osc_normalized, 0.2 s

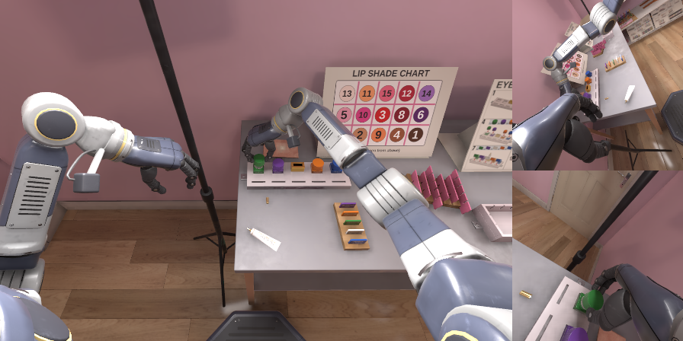R 601 -9 80, 0 0 -100, 7 100 0, 30, tips 15 24 124, 24 69 125, 6 70 125, -10 43 56, -22 41 51. L 395 177 232, 0 0 -100, -35 94 0, 43, tips 15 -18 125, 23 -76 125, 6 -76 126, -10 -40 66, -22 -39 60. Base. Head 0 53. Camera 109 1 663, 60 0 -80, 0 -100 0

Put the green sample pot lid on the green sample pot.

[-0.004, 0.001, -0.031, 0.000, 0.000, 0.000, 0.68, 0.000, 0.000, 0.000, 0.000, 0.000, 0.000, 0.000, 0.000, 0.000, 0.000, 0.000, 0.000, 0.000, 0.000, 0.000, 0.000, 0.000, 0.000, 0.000, 0.000, 0.000, 0.10, 0.000, 0.000, 0.000, 0.000, 0.000, 0.000, 0.000, 0.000, 0.000, 0.000, 0.000, 0.000, 0.000, 0.000, 0.000, 0.000, 0.000, 0.000, 0.000, 0.000]
